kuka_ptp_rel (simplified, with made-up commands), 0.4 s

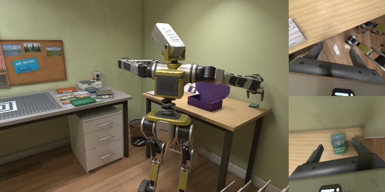R joints 59 66 -55 61 69 -62 16, 546 -584 77, 44 -18 -88, -38 -93 0, 92. L joints 97 62 -95 119 99 -81 -9, 380 210 142, 0 -17 -98, -91 -42 7, 84. Torso joints 356. Base. Camera -1172 -282 531, 89 36 -29, 38 -92 1

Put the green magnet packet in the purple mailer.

R: PTP_REL {A1 -4.44, A2 -0.65, A3 -0.25, A4 -1.25, A5 0.15, A6 4.93, A7 0.61}
